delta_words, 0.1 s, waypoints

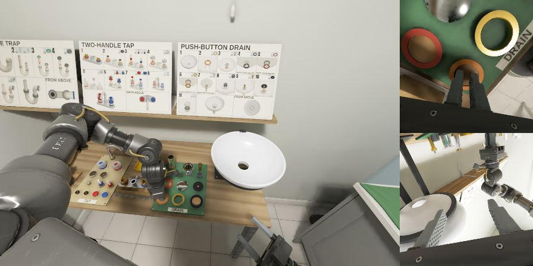R 163 563 176, -67 -16 73, -74 0 -68, 70. L -179 679 349, 0 100 -1, 23 -1 -97, 12. Base. Head 21 40. Camera 1473, 0 64 77, 100 0 0

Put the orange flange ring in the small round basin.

R right 0 L down 8 tipaway 0 E500500
